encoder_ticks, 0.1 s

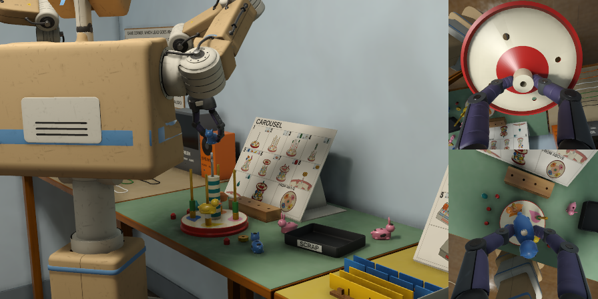R joints 126 12 -117 115 -70 6 -58, 407 -178 1050, 32 -14 -94, -39 -92 1, 21, tips 0 -18 145, 0 20 146. L joints 141 35 -129 103 -75 36 10, 383 317 1126, 0 0 -100, 76 66 0, 22, tips 0 19 146, 0 -19 145. Torso joints 550. Base. Camera -1337 -720 1356, 94 27 -18, 27 -96 -3
3480,2184,714,3361,1252,2118,1385,21,0,-18,145,0,20,146,3648,2448,575,3220,1195,2461,2157,22,0,19,146,0,-19,145,550,0,0,2048

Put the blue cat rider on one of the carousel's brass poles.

3458,2093,731,3322,1266,2119,1423,6,0,0,137,0,-8,133,3649,2447,575,3219,1194,2462,2156,7,0,-3,136,0,11,130,550,0,0,2048
